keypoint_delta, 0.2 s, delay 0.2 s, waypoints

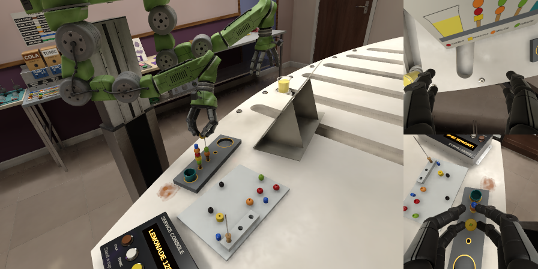R -64 433 713, -23 84 -50, -91 0 42, 16, tips 19 -16 147, 18 16 146, -18 18 146, -18 -18 147. L 258 354 1103, 0 100 0, -79 0 -62, 126, tips 18 74 147, 18 -74 147, -18 -74 147, -18 74 147. Base. Camera 595, -7 52 85, 99 14 0

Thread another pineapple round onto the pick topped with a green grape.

R504511508505500498497500502t500500500i500500500m500492498r500508498 L499500500502500499500500501 B500500500
